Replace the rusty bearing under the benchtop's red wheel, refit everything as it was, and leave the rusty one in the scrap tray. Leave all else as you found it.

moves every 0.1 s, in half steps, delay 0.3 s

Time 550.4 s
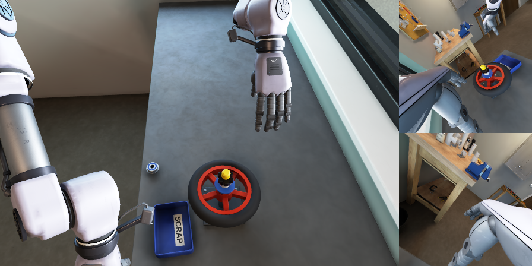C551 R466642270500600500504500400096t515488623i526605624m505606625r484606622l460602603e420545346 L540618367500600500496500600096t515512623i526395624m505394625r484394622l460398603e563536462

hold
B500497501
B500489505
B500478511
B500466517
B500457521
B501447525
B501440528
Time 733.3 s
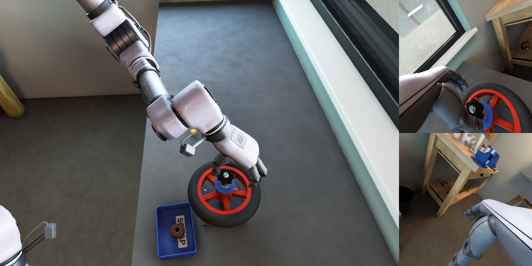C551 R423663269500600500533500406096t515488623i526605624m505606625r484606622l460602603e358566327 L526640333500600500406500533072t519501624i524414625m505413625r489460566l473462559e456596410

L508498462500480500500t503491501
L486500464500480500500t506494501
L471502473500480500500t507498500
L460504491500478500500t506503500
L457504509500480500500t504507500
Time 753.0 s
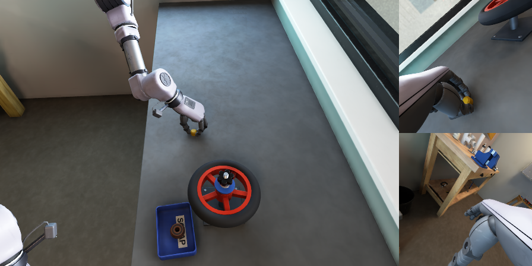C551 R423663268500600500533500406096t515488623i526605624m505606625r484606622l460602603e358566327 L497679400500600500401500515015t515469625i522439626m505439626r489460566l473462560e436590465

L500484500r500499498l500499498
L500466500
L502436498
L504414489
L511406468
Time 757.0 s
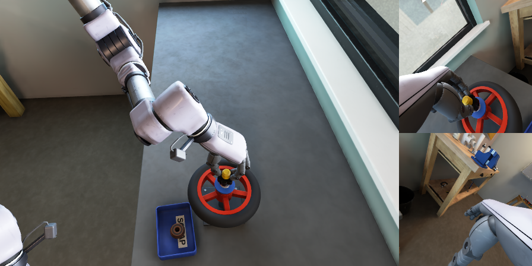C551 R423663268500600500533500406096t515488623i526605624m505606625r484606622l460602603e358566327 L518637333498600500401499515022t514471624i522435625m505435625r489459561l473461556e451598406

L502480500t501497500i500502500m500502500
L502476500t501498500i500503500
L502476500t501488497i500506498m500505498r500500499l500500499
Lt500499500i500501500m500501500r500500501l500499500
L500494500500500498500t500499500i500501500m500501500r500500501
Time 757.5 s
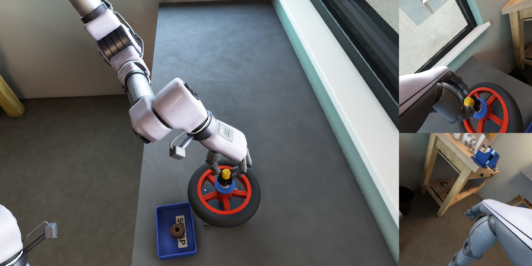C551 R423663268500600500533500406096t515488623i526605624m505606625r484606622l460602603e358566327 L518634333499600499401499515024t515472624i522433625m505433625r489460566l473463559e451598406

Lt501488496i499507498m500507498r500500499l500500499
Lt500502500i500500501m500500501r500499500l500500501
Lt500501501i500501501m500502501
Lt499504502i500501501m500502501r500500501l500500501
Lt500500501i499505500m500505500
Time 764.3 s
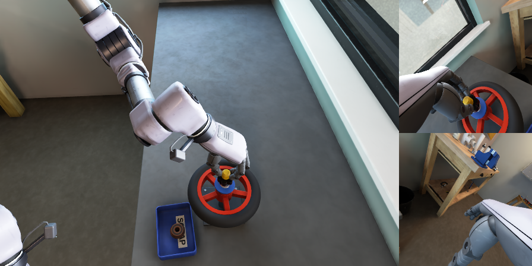C551 R423663268500600500533500406096t515488623i526605624m505606625r484606622l460602603e358566327 L518637333500600500401500515017t515470624i522438625m505438624r488459557l472461553e450598406

Lt500509500i501492500m500492500r500501504l500501503
Lm500493501r500501506l500501504
Lt500505501i500496501r500501506l500501504
Lm500498501r500500504l500501504
Li500499500r500500503
L500492500t500503500i500497500m500496500
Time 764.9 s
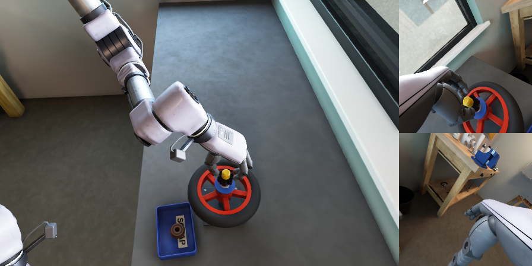C551 R423663268500600500533500406096t515488623i526605624m505606625r484606622l460602603e358566327 L518636333500600500401500515034t515478624i523429625m505429625r489460563l473462557e450598406

L500478500t500506500i501493500m500493500
L499460504t500509500i501490500m500490500
L498444513t500511500i501489500m500490500
L492444538m500493500
L486458569
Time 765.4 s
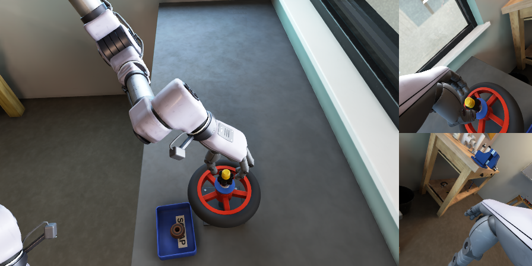C551 R423663268500600500533500406096t515488623i526605624m505606625r484606622l460602603e358566327 L518634333500600500401500515044t515483625i523424625m505423625r489460566l473462559e451598406

L480474595
L478482599
L480486585
L484492562
L490496536
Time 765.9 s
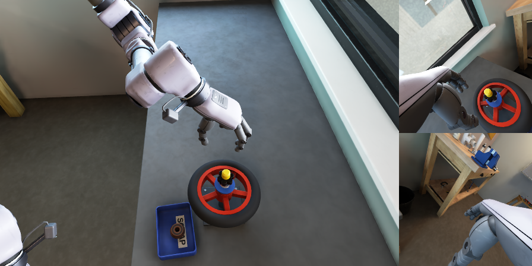C551 R423663269500600500533500406096t515488623i526605624m505606625r484606622l460602603e358566327 L515622350500600500401500515062t515492625i524415625m505415625r489460566l473462559e460593429

hold
hold
hold
hold
hold
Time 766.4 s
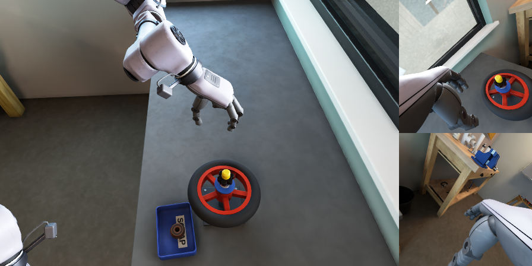C551 R423663268500600500533500406096t515488623i526605624m505606625r484606622l460602603e358566327 L512621359500600500401500515062t515492625i524415625m505415625r489460566l473462559e466585442

hold
hold
hold
hold
hold
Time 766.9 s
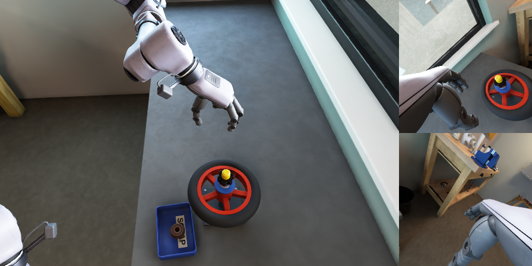C551 R423663268500600500533500406096t515488623i526605624m505606625r484606622l460602603e358566327 L512621359500600500401500515062t515492625i524415625m505415625r489460566l473462559e466585442

hold
hold
hold
hold
hold
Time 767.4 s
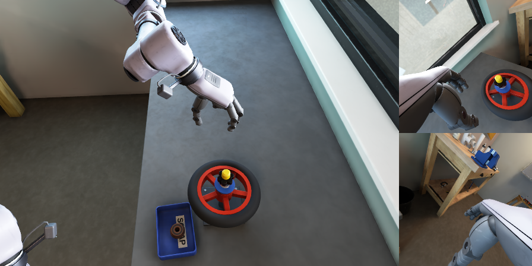C551 R423663268500600500533500406096t515488623i526605624m505606625r484606622l460602603e358566327 L512621359500600500401500515062t515492625i524415625m505415625r489460566l473462559e466585442

done
